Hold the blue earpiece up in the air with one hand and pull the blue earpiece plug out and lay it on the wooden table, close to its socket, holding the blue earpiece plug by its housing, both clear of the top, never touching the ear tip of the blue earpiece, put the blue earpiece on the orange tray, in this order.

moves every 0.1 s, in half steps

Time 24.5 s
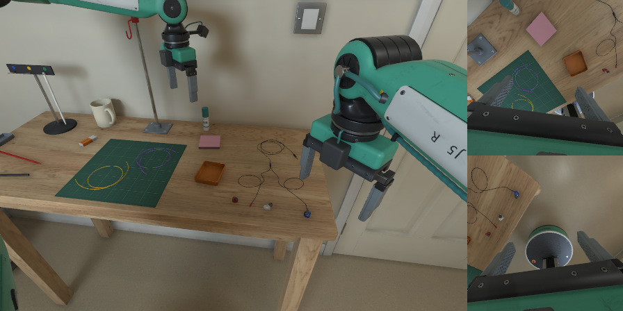C537 R542580328499600499561500420110e562537237 L464573422500600501560501420110e374501397

R500498496 L500498496
L498498498
L494496500
L486494501502498500500
R498498498 L480494502502496500500
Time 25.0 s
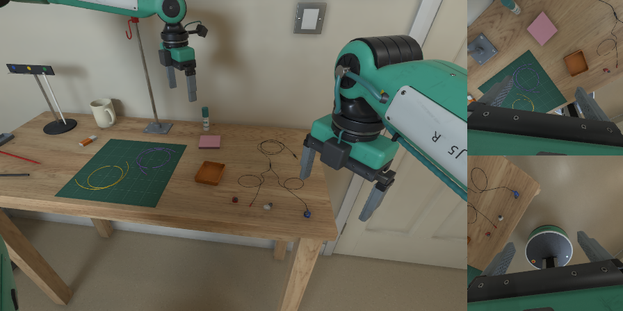C537 R542580327499600499561500421110e562537237 L462573422500600501561501421110e373502397

L472492504502494500500
L466492503502492502500e481496492
L457492505502492502500e477494490
L453492506502490502500e469500491
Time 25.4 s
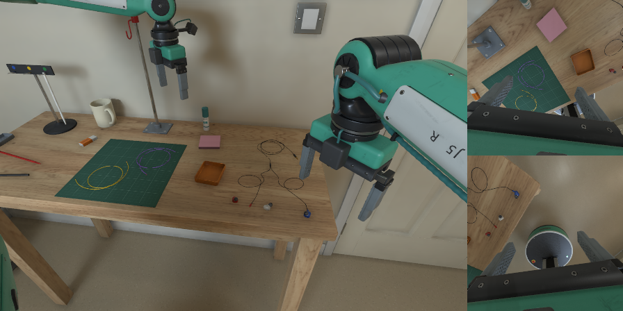C537 R542580328499600499561500421110e562537237 L456572423499600502565502424110e367502395

L447494506500490502500e462506493
L442498503500488502500e459508491
L440500499500488502500e455510488
L438502495500488502500e453516488
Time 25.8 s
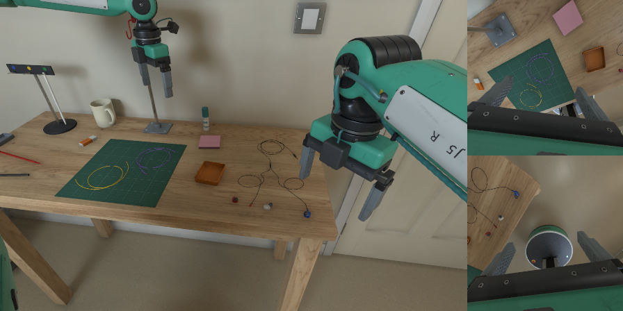C537 R542580328499600499561500421110e562537237 L444571425498600502571503429110e356504393

L438506493498488502500e453520490
L441512489498488502500e453524490
L445516483496488500500e453530490
L450520478496490500500e455536490
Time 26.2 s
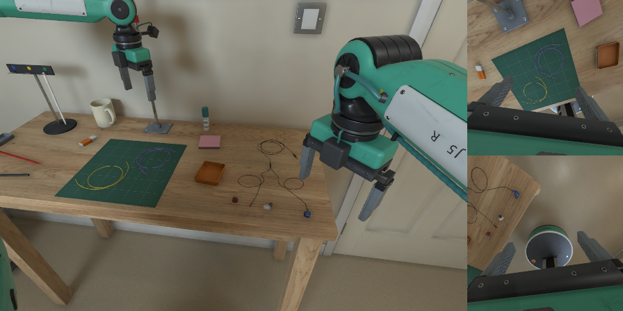C537 R542580328499600499561500421110e562537237 L430574423498600500578502437110e344511390

L454524474494492500500e458542493
L460526469494494502500e464546495
L471530463492494499500e468550497
L479532460492496499500e474552500
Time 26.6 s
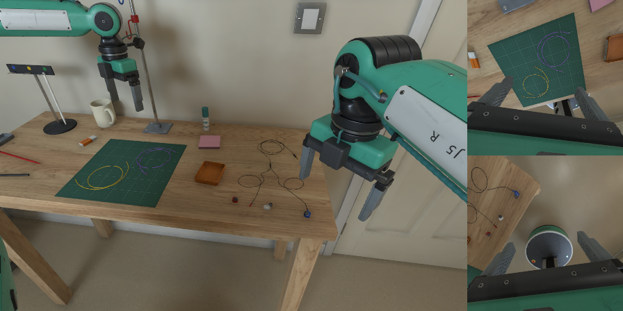C537 R542580328499600499561500421110e562537237 L422581417499600495581498441110e334522388

L488532457494500500500e482558505
L496530453494502500500e485564507
L504528452494504498500e493566509
L512526449494506498500e503568514
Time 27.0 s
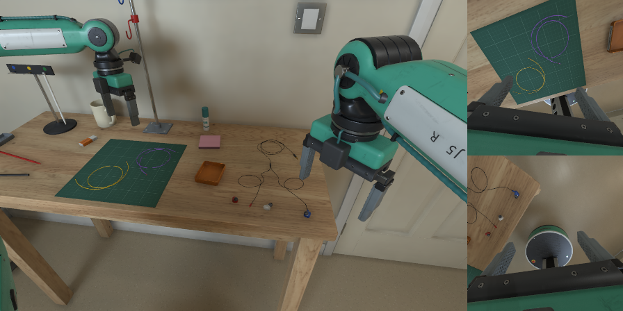C537 R542581328499600499561500421110e562537237 L420587409500600491581494441110e330533389

L518524447496508500500e510570519
L522520450498510500500e518566522
L526516450498510498500e524560520
L528510450500512498500e526556520
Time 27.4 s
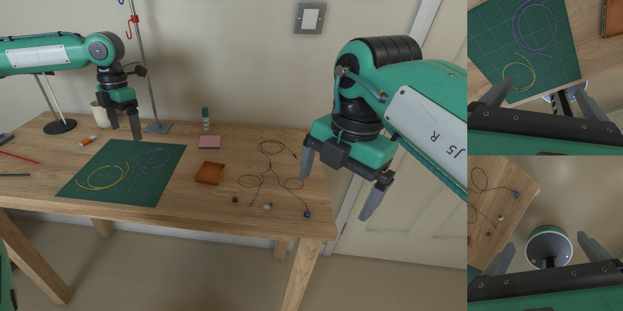C537 R542580328499600499561500421110e562537237 L426593397501599488576492436110e333546392

Re498498502 L528508450502514498500e532550523
L530506452502514498500e536540525
L532500454504514498500e542538524
L530496456506514498500e540526523
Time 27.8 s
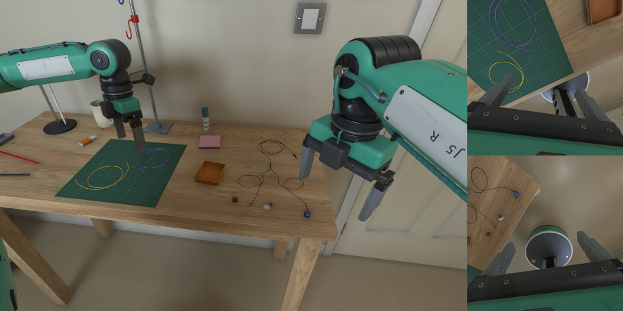C537 R542580328499600499561500421110e562536237 L432594388501599490569492428110e340554397

L523498460506512500500e536520521
L521494466506512500500e541516519
L521494468506512498500e537512517
L516494471506510498500e531508515
